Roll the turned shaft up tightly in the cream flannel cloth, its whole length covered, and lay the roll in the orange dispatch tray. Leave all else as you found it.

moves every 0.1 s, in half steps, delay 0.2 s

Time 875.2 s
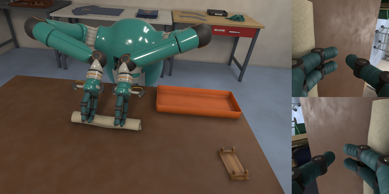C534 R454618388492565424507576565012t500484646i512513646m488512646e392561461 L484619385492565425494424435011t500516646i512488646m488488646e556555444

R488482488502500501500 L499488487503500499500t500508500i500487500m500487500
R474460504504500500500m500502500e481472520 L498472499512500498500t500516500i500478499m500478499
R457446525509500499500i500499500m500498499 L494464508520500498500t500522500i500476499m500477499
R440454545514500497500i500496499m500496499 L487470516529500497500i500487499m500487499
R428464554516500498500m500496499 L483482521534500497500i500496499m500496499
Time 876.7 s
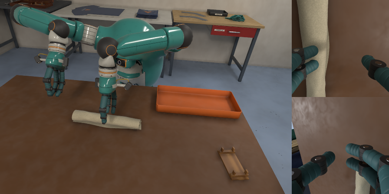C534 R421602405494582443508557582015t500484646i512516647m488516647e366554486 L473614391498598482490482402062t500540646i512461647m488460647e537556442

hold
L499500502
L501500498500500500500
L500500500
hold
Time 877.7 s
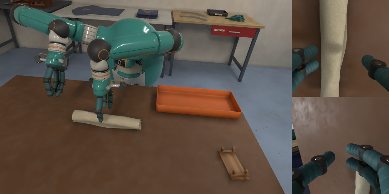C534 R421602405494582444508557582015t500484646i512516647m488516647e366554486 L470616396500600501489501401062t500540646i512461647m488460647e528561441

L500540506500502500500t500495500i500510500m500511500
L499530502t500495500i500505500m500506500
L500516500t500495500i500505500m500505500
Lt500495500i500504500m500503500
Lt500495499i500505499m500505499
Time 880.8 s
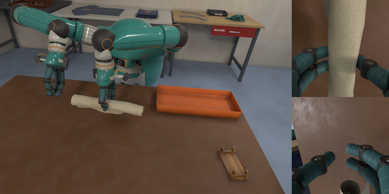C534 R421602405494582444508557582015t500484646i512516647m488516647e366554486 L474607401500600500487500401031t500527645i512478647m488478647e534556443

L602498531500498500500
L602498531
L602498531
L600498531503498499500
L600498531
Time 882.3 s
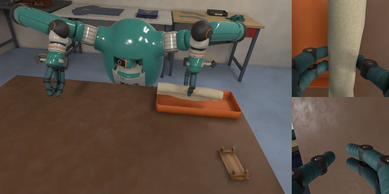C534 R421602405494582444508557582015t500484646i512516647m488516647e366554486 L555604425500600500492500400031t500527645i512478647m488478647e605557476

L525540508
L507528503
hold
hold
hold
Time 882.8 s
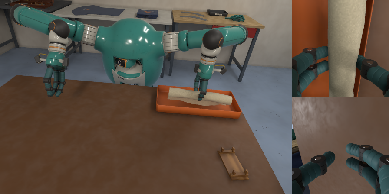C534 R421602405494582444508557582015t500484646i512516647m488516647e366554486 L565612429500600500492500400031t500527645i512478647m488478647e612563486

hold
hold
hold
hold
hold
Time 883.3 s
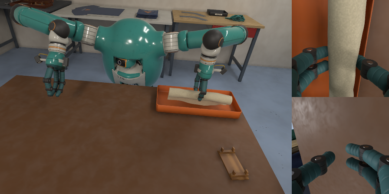C534 R421602405494582444508557582015t500484646i512516647m488516647e366554486 L565612429500600500492500400031t500527645i512478647m488478647e612563486

hold
hold
hold
hold
hold
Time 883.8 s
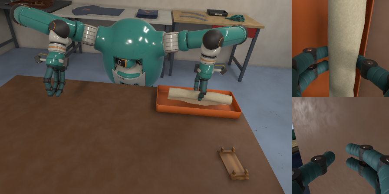C534 R421602405494582444508557582015t500484646i512516647m488516647e366554486 L565612429500600500492500400031t500527645i512478647m488478647e612563486

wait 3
L500516500
L500534500
L501538509
L501532518
L503526529
L503520536
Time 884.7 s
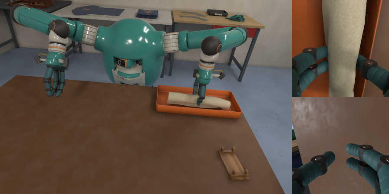C534 R421602405494582444508557582015t500484646i512516647m488516647e366554486 L565618430500600500492500400031t500527645i512478647m488478647e613564486

L504516538
L503514536
L502516531
L502518522
L502510512
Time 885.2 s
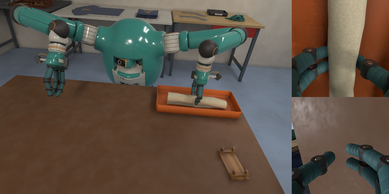C534 R421602405494582444508557582015t500484646i512516647m488516647e366554486 L566624439500600499492499400031t500527645i512478647m488478647e616566493

L500502504
hold
L499502502
L499504502t500476491i500519493
L499502502t500484495i500512496m500511496
Lt500499499i500497499m500496499
L500500500t500510500i500486500m500486500
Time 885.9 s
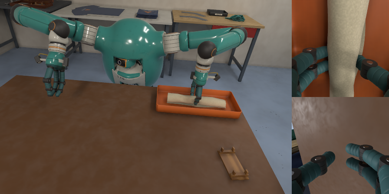C534 R421602405494582444508557582015t500484646i512516647m488516647e366554486 L566626441500600499492499400031t500527645i512478647m488478647e617567496

L500498500t500512500i500484500m500484500
L500496500t500511501i500488500
L500492500t500505500i500495500m500495500
L500478500t500501500
L500460500
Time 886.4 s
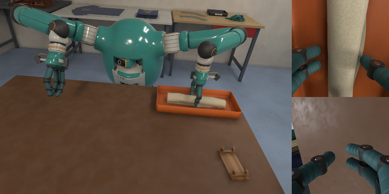C534 R421602405494582444508557582015t500484646i512516647m488516647e366554486 L566626441500600500492500400057t500538645i512463647m488463646e617567496

L499442502
L498428506
L494422519
L489420537
L485434552
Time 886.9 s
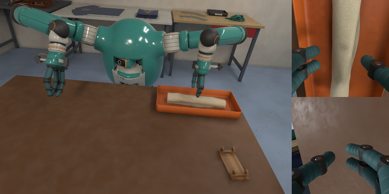C534 R421602405494582444508557582015t500484646i512516647m488516647e366554486 L566611442500600499492499400058t500538645i512463647m488463646e617566496

L483448562
L483462556
L486472544
L492484525
hold
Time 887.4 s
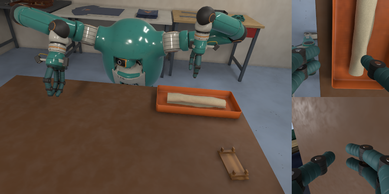C534 R421602405494582444508557582015t500484646i512516647m488516647e366554486 L562596456500600499492499400058t500538645i512463647m488463646e617565498

hold
hold
hold
hold
hold
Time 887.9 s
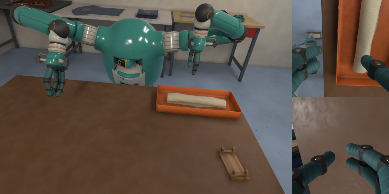C534 R421602405494582444508557582015t500484646i512516647m488516647e366554486 L561595458500600499492499400058t500538645i512463647m488463646e617564499

hold
hold
hold
hold
hold
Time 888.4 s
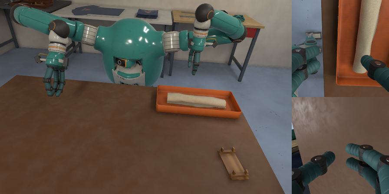C534 R421602405494582444508557582015t500484646i512516647m488516647e366554486 L561595458500600499492499400058t500538645i512463647m488463646e617564499

done
